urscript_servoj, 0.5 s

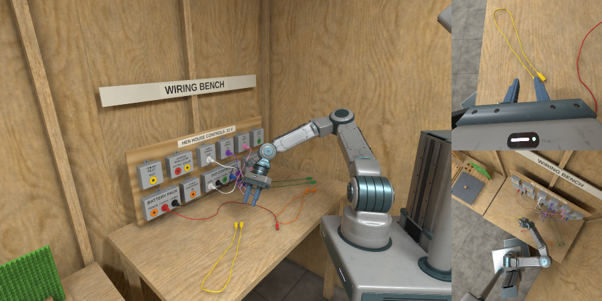R joints 99 64 83 123 -44 44 -49, 450 -169 124, 35 45 -82, 80 -60 1, 31. Torso joints 520. Base. Camera 445 765 658, 9 -95 -31, -100 -8 -5
servoj([1.7224, 1.1156, 1.4452, 2.1451, -0.7720, 0.7636, -0.8604])
rq_move(184)
set_torso([0.520])
set_base([0.000, 0.000, 0.0000])

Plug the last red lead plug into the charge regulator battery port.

servoj([1.8556, 1.2787, 1.4976, 2.1951, -0.7664, 1.1464, -1.3579])
set_base([0.000, 0.000, 0.0003])
